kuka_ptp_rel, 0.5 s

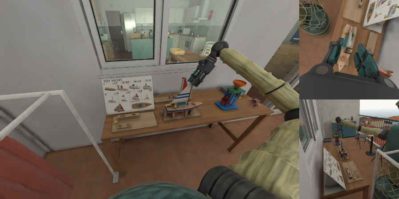R joints 145 91 59 101 119 100 -56, 562 -593 298, 12 45 -88, 97 -26 0, 42. Torso joints 525. Camera 129 -44 620, 72 -35 -60, -43 -90 0

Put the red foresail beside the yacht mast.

PTP_REL {A1 2.23, A2 -3.66, A3 1.84, A4 -3.17, A5 2.78, A6 3.25, A7 1.84}
